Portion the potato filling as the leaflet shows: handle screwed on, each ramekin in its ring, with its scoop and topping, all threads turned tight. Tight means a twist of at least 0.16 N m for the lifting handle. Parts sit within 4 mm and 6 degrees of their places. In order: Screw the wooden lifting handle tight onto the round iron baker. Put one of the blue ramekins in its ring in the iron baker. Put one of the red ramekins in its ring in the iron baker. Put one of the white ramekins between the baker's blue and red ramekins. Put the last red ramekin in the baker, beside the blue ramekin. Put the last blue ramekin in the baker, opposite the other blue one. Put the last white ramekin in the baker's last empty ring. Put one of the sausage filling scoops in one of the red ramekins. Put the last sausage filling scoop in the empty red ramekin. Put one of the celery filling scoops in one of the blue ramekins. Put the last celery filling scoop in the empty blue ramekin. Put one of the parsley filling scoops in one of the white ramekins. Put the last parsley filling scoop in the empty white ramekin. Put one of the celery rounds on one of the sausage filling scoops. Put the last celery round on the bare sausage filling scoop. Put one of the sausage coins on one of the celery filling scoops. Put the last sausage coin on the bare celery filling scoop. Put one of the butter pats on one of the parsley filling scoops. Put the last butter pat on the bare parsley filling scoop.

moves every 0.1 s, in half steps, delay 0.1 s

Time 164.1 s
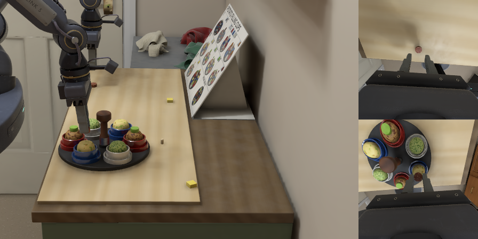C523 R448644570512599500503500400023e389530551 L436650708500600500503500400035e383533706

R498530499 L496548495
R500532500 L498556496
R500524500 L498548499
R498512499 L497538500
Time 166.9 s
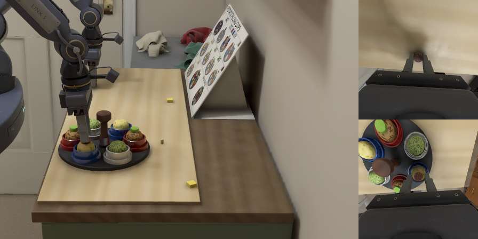C523 R449648570512599500503500400034e393531552 L436663706499600500503500400023e394538707

R570476468500488503500 L526470414
R584484463499484504500 L530472402
R586490463499480504500 L529474396
R588492461499480504500 L530474395
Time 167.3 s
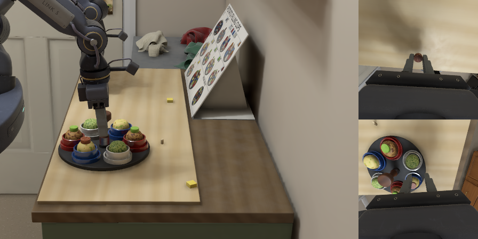C523 R462642564510600501512500401034e398534550 L441656689500600501503501400023e395535700

R592494459499480504500 L530474392
R592498459499482504500 L530476392498500499500
R590500461499480502500 L530478392
R586502463499480502500 L529480396
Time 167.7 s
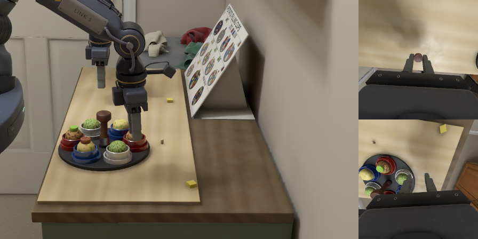C523 R482641556505600502526501403034e412542549 L448651666500600500503500400023e400535691

R589506462498482503500 L529480393e536514452
R589512462498482503500 L530482395
R582518465498482503500 L533482392
R569522469498482503500 L531484390
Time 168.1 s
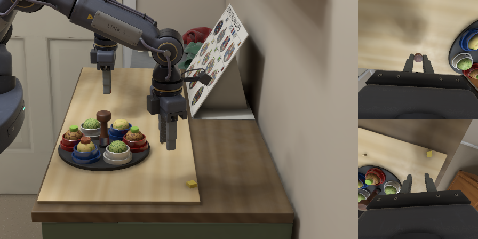C523 R501643548502600502539501408034e427555548 L455647644500600500503500400023e407537680

R547524478497484500500 L530486395
R527522488497488500500 L530486395
R511516496 L528488401
R504508501498496499500 L524494413
